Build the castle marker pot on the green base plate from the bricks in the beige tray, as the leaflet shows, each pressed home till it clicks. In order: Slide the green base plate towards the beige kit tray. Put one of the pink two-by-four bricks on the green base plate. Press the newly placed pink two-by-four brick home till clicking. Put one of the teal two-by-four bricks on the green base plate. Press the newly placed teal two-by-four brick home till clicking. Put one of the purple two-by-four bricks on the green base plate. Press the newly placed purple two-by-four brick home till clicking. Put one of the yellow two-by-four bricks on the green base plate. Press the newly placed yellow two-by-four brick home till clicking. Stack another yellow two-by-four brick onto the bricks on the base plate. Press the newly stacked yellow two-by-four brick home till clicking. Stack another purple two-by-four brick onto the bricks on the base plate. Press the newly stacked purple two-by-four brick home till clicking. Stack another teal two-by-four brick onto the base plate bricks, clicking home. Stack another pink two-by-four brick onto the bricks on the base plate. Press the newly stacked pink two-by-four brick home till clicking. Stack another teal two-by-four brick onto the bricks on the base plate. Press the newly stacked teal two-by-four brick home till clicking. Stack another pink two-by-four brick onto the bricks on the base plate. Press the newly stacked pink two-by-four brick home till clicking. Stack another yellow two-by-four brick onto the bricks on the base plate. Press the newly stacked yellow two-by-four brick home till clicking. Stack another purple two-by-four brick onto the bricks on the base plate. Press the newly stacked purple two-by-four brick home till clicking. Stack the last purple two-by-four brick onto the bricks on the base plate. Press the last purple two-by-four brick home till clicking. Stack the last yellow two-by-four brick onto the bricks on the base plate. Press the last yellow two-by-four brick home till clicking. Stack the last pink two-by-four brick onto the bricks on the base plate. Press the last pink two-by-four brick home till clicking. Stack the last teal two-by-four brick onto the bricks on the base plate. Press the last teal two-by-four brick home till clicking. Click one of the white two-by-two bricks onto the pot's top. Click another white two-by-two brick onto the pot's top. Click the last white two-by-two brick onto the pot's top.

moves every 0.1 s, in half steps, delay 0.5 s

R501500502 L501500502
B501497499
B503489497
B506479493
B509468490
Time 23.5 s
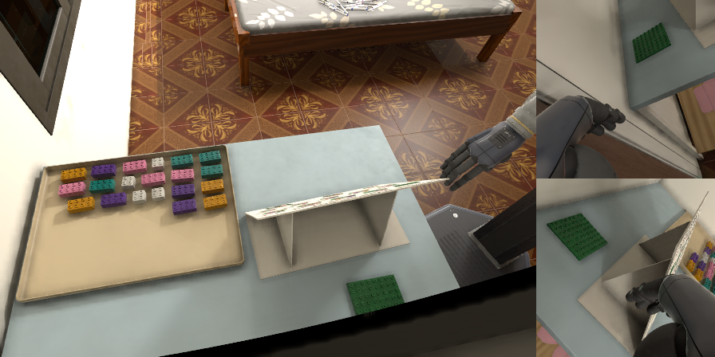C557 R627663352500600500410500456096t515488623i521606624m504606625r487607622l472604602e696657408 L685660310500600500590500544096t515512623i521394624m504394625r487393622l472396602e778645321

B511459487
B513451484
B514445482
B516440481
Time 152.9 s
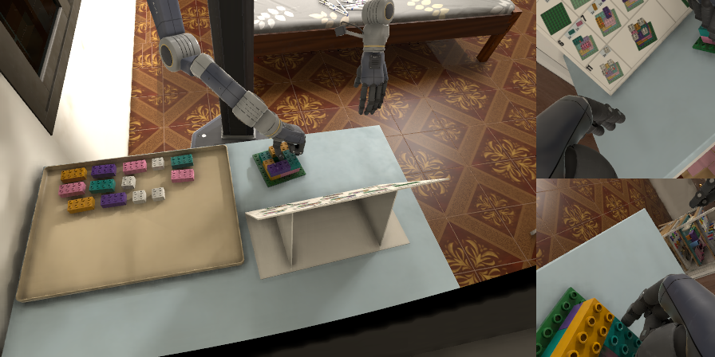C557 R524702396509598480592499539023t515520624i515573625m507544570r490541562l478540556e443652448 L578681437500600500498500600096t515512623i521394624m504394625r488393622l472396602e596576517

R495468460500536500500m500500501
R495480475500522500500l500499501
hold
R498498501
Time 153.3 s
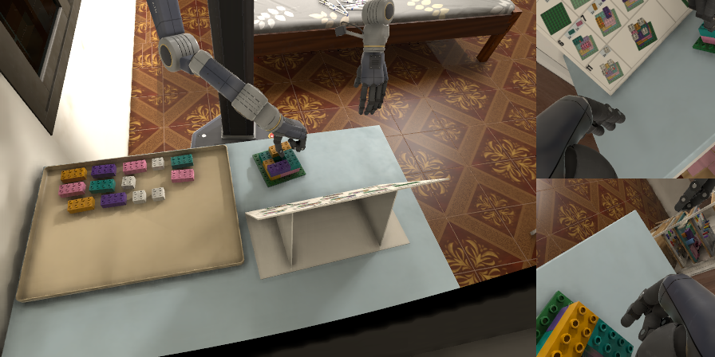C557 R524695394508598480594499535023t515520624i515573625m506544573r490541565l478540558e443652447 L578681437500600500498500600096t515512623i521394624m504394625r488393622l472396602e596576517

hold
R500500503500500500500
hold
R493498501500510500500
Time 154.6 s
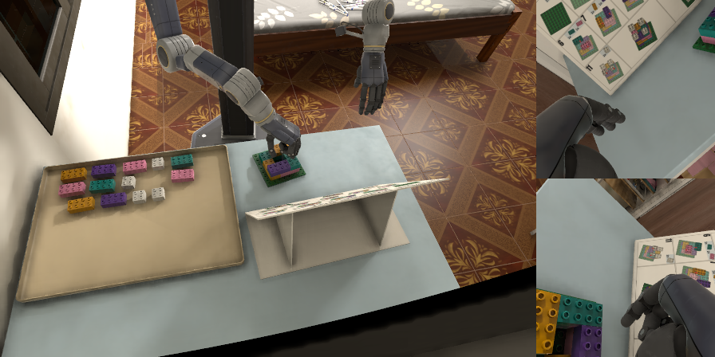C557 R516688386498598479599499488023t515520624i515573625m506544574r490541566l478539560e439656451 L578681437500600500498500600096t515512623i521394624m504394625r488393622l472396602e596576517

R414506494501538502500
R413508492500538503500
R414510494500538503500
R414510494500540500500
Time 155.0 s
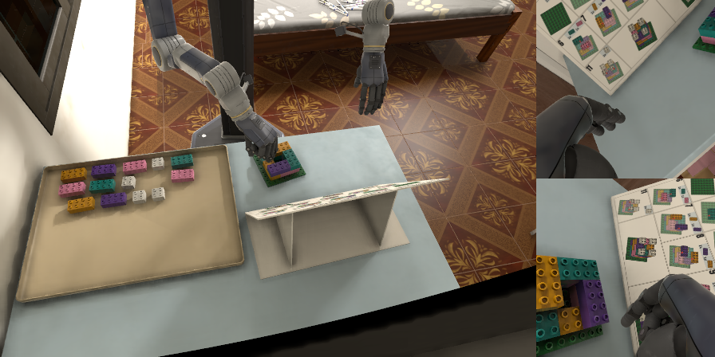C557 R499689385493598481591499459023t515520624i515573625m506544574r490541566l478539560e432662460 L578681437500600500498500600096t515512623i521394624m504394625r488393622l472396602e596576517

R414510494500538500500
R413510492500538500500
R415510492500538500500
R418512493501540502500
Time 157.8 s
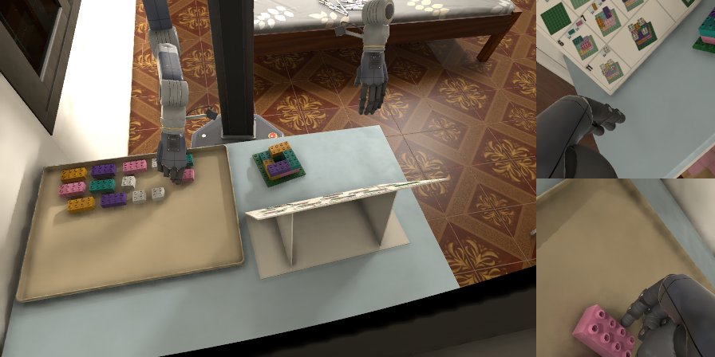C557 R441707380480598497512500401023t515520624i515573625m506544574r490541566l478539560e424668481 L578681437500600500498500600096t515512623i521394624m504394625r488393622l472396602e596576517

Rt500503500i500494500
Rt500500501i500499500
Rt501511498i502488497m500500499r500500499l501501499
Rt502524493i504477492m500500497r500500497l501500497
Rt503533487i505468486
R498496501m500500497r500500497l501500497
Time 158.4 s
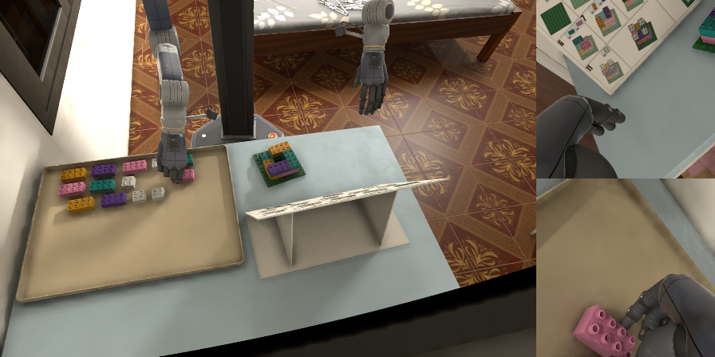C557 R441707380480598497513500401017t515524624i515568626m506544574r490541566l478539560e424668481 L578681437500600500498500600096t515512623i521394624m504394625r488393622l472396602e596576517

R498490501t503532487i504467485m500500497r500500497l501501497
R498480501t504532488m500500497
R498474501m500500497r500500497l500500498
R503470503501492502500m500500497r500500497l500500498
R512466505498478501500
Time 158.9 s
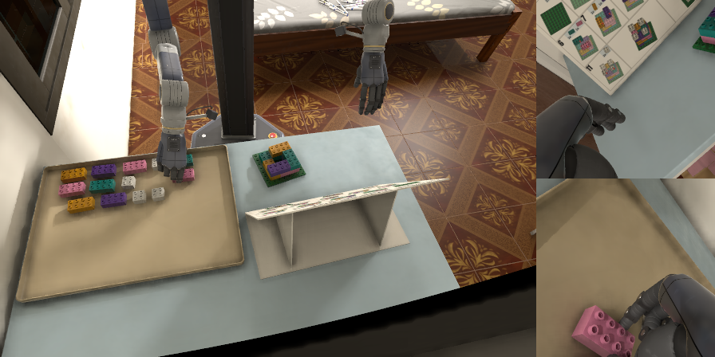C557 R441707380480598497513500401014t515526624i517566625m506544572r490541564l479539557e424668481 L578681437500600500498500600096t515512623i521394624m504394625r488393622l472396602e596576517

R525468508500468500500m500500497r500501497l500501498
R537476510500464500500
R547480513500462500500m500500497
R553484513500462500500
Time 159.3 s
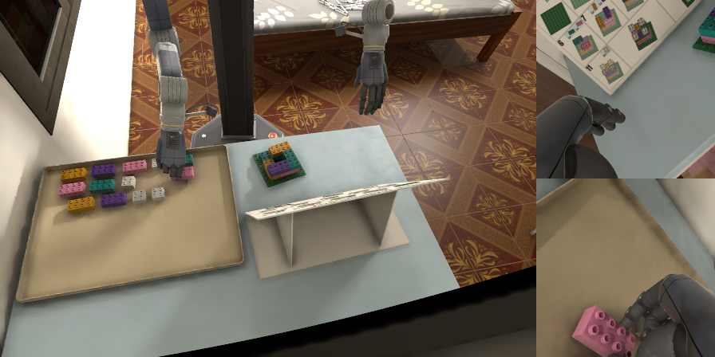C557 R441703380480598497512500401014t515526624i516566625m506544568r490541561l479540554e424668480 L578681437500600500498500600096t515512623i521394624m504394625r488393622l472396602e596576517

R556486513500462500500i505467486m500501498r500501499l500501499
R556490513502460499500
R554492515502460499500
R554492515499462498500
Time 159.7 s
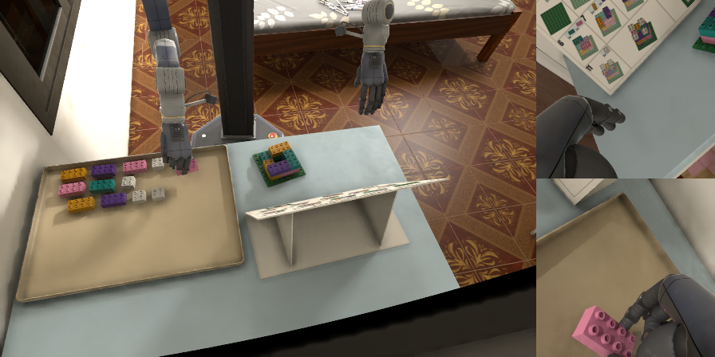C557 R447697381480598493533500406014t515526624i516566625m506544565r490541557l479540552e424668480 L578681437500600500498500600096t515512623i521394624m504394625r488393622l472396602e596576517

R556492513499462498500
R556494513502462499500
R556494513502460499500
R554492515499460498500
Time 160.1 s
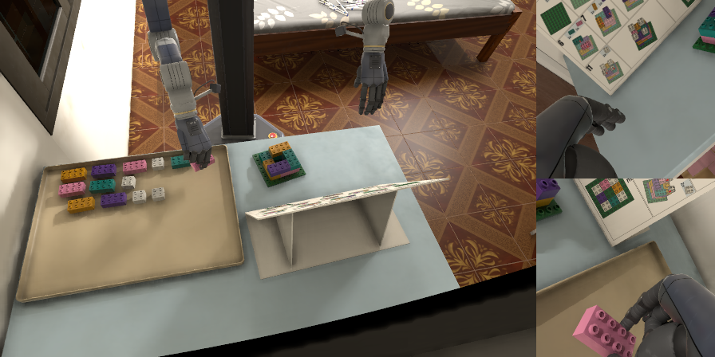C557 R459694383483598488559501420014t515526624i515566625m506545563r490542557l478541551e424668477 L578681437500600500498500600096t515512623i521394624m504394625r488393622l472396602e596576517

R554492515499462498500
R554494515500462500500
R556494513502462499500
R556494513502462499500
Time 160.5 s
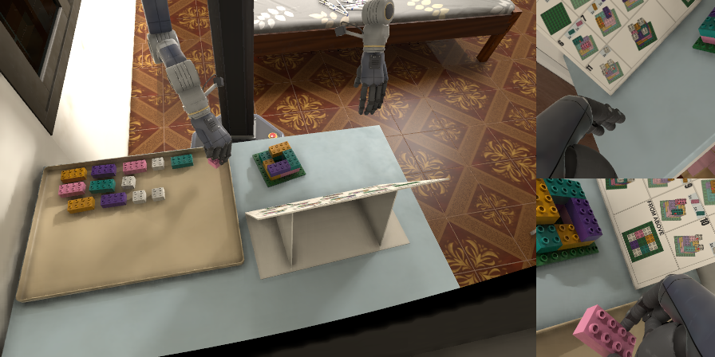C557 R472693386487598483580501440014t515526624i515566625m506545562r490542556l478541551e425667473 L578681437500600500498500600096t515512623i521394624m504394625r488393622l472396602e596576517

R553494513500462500500
R551494512499460498500
R546496511500460497500
R540496511500462500500
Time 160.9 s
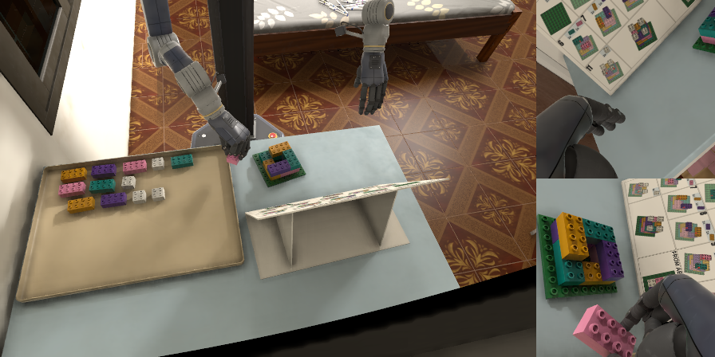C557 R485692388493598480594500467014t515526624i515566625m506545562r490542556l478541551e427665467 L578681437500600500498500600096t515512623i521394624m504394625r488393622l472396602e596576517

R533498509500462500500
R526500507502462499500e524480469
R519502505500466497500
R514504504499474498500
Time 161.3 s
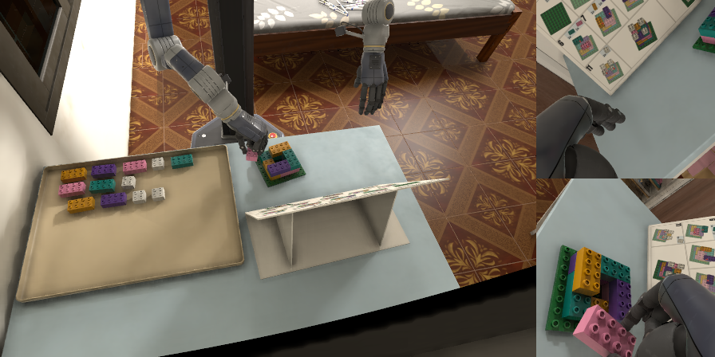C557 R497691391499598479600500496014t515526624i515566625m506545562r490542556l478541551e430662459 L578681437500600500498500600096t515512623i521394624m504394625r488393622l472396602e596576517

R505506503500484500500
R501508504
R500508503500498500500
R498506501
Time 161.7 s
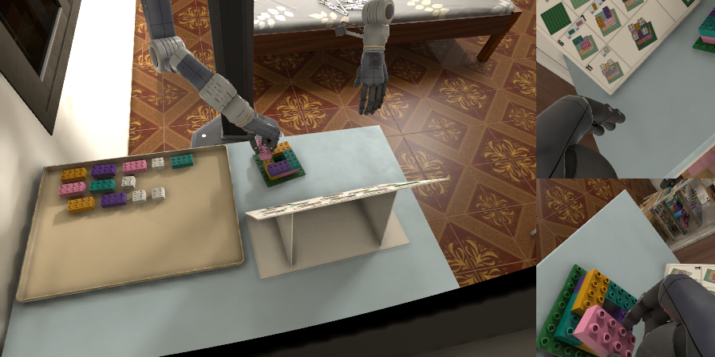C557 R505691392505598480597500525014t515526624i515566625m506545562r490542556l478541551e434657452 L578681437500600500498500600096t515512623i521394624m504394625r488393622l472396602e596576517

R498502501
hold
R497500503
hold
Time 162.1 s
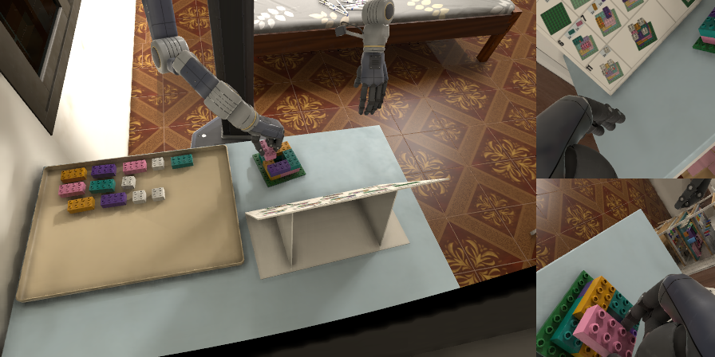C557 R508692392508598481593500538014t515526624i515566625m506545562r490542556l478541551e436655449 L578681437500600500498500600096t515512623i521394624m504394625r488393622l472396602e595576517

hold
hold
R498506501501500502500
R500514500504498502500
R500516500
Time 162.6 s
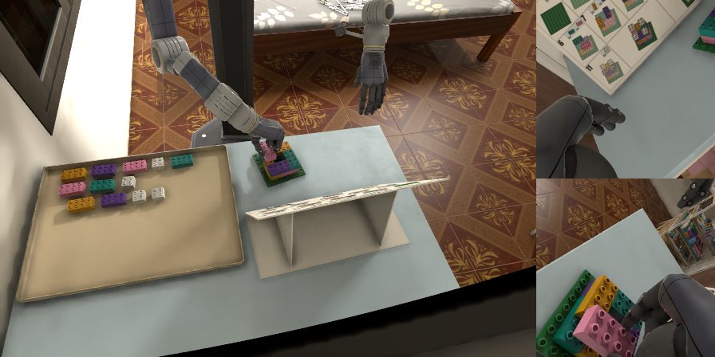C557 R508693393508598481592500538014t515526624i515566625m506545562r490542556l478541551e436655449 L578681437500600500498500600096t515512623i521394624m504394625r488393622l472396602e596576517

R500516500
R501516502
R501514502
R500510500
R498508501
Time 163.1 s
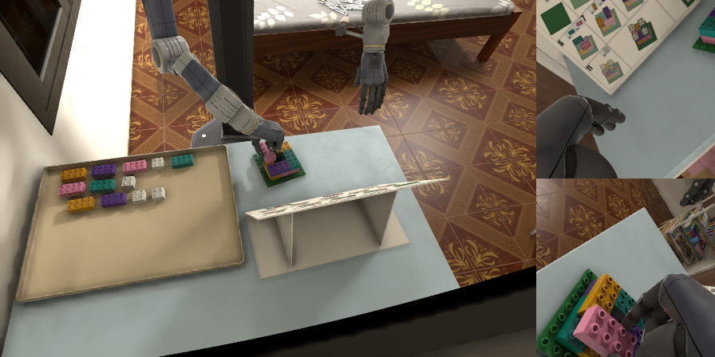C557 R508695393507598482592500538014t515526624i515566625m506545562r490542556l478541551e436655448 L578681437500600500498500600096t515512623i521394624m504394625r488393622l472396602e596576517

R498508501
R498508501
R498510501
R497516503
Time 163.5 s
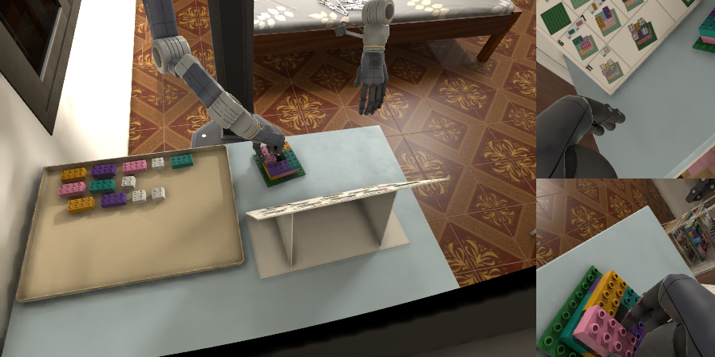C557 R508699392507598483592500539014t515526624i515566625m506545562r490542556l478541551e437655448 L578681437500600500498500600096t515512623i521394624m504394625r488393622l472396602e596576517

R497524503
R497530503
R497530503
R497526503
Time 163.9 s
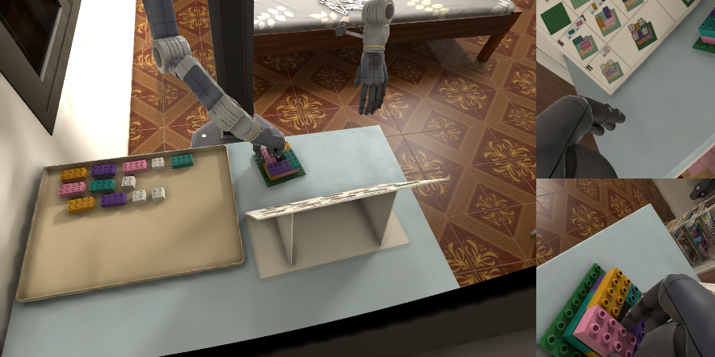C557 R509701392507598483592500539014t515526624i515566625m506545562r490542556l478541551e437655448 L578681437500600500498500600096t515512623i521394624m504394625r488393622l472396602e596576517

R497520503
R497514503
R497508503
R497506503
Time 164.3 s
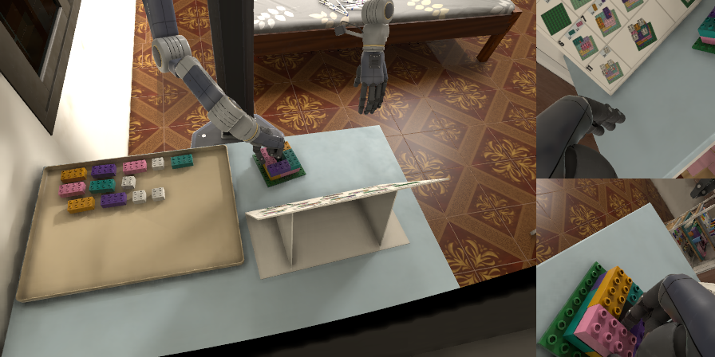C557 R509702392508598482592499539014t515526624i515566625m506545562r490542556l478541551e437655448 L578680437500600500498500600096t515512623i521394624m504394625r488393622l472396602e596576517

R497506503
hold
hold
Rt502525492i504475491r500501499
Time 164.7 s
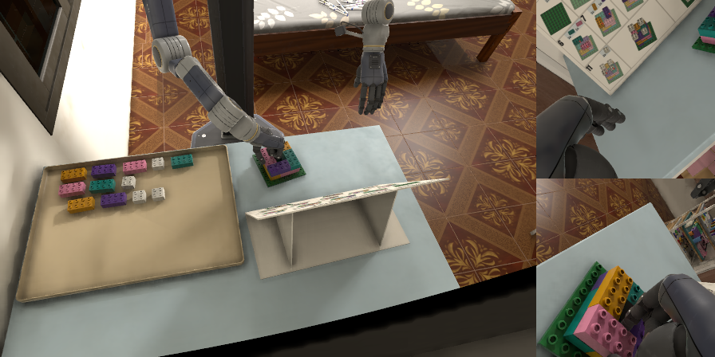C557 R509702392508598482592500539014t515526624i515566625m506545562r490542556l478541551e437655448 L578681437500600500498500600096t515512623i521394624m504394625r488393622l472396602e596576517

Rt500509498i501491498r500501500
Rt500499500i500501500r500499500
Rt500498500i500502500r500499500
Rt500497500i500503500
Rt500496500i500504500
Rt500496500i500505500m500499505r500499502l500500503
Rt500498500i500503500m500499506r500499506l500499503
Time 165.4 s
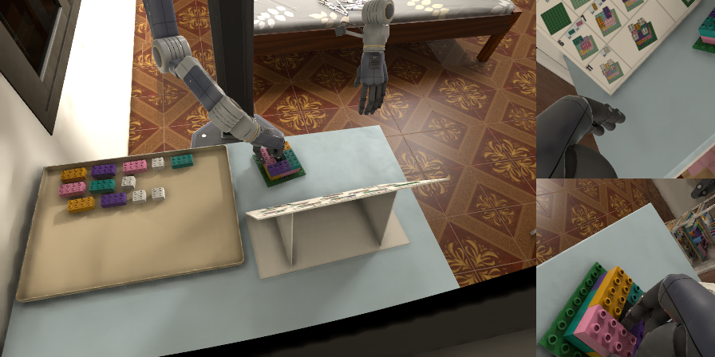C557 R509702392508598483592500539016t515525624i515566625m506545562r490543556l478541551e437655448 L578681437500600500498500600096t515512623i521394624m504394625r488393622l472396602e596576517

R498492501m500501507r500499505l501498506
R498472501m500500506l500499503
R498454501502502499500t500501500m500500502r500500502
R501462502507512496500m500500502r500500502l500500502
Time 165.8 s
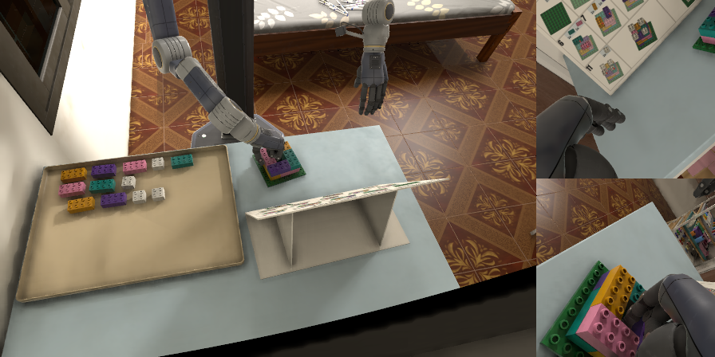C557 R509703392507598483592500539021t515521624i515571625m506545562r490542556l478541551e437655449 L578681437500600501498499600096t515512623i521394624m504394625r488393622l472396602e596576517

R506482501515522496500m500500502
R507494502517526496500m500499503r500500502
R507494502517526496500m500500502r500500502l500500502
R507496502517528496500m500500502
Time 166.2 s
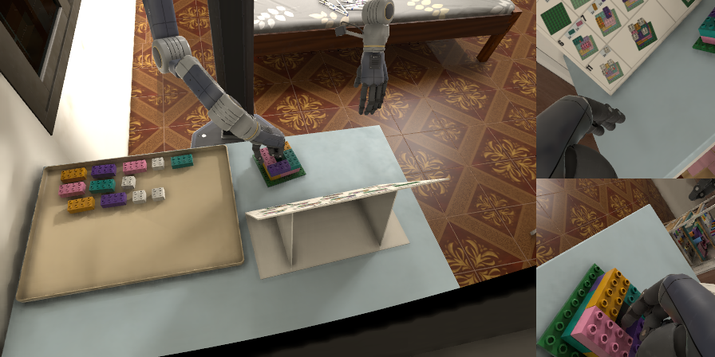C557 R509699392507598483592500539024t515520624i515573625m506544571r490540562l478540556e437655448 L578681437500600500498500600096t515512623i521394624m504394625r488393622l472396602e595575517

R506498501517528496500r500500502
R504498502517526496500l501499501
R504498502519526495500
R506502501519526495500
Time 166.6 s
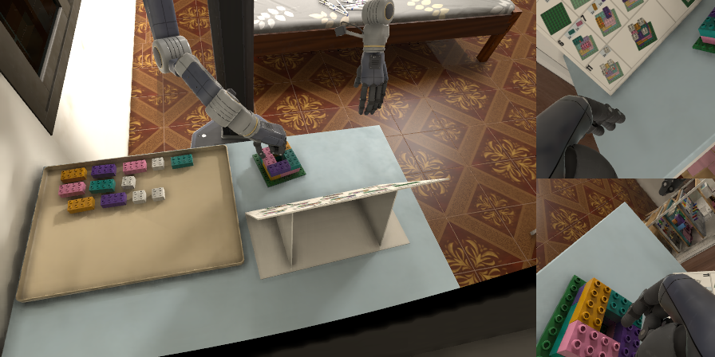C557 R510695392508599492597494523022t515521624i515573625m506543573r491540564l478540558e437655448 L578681437500600500498500600096t515512623i521394624m504394625r488393622l472396602e595576517

R504504502517528496500
R503504500517528496500
R501506502515524496500
R501510502509516498500
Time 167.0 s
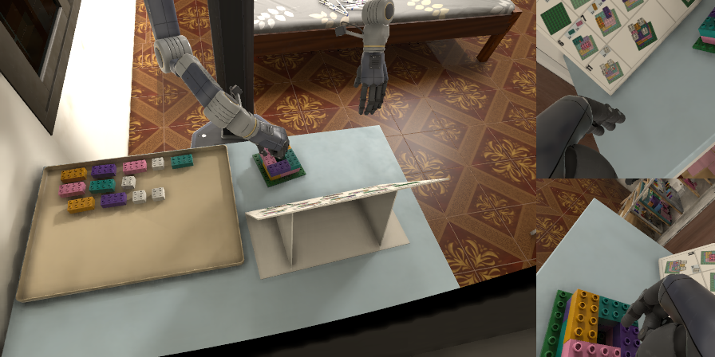C557 R512695393511599504599489502022t515521624i515573625m506543574r491540566l479539560e438656450 L578681437500600500498500600096t515512623i521394624m504394625r488393622l472396602e595576517

R500514503
R498520501
R497524503
R497534505
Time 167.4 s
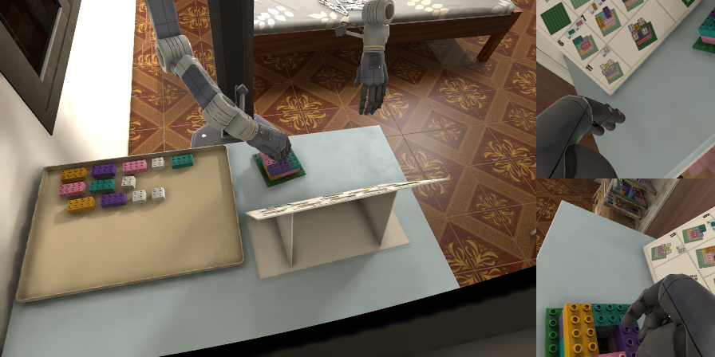C557 R513696393517597515597486480022t515521624i515573625m506543574r491540566l479539560e438657452 L578681437500600500498500600096t515512623i521394624m504394625r488393622l472396602e595576517

R497544505500498500500
R499544506t497499501
R499540508t495499502
R501528510
